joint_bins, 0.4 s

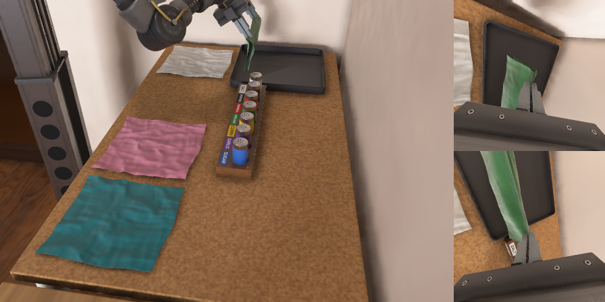R joints 36 1 -54 88 -24 -96 -1, 557 -7 183, 55 -14 -82, 79 -21 57, 2. L joints 17 -8 -2 98 -4 -82 81, 603 167 184, 56 -14 -82, 79 -21 58, 2. Torso joints 906. Base. Camera 360 -1272 677, 8 79 -61, 100 -10 0

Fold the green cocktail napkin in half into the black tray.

122 132 126 148 128 116 131 0 119 129 123 148 129 121 130 0 128 200 128 127
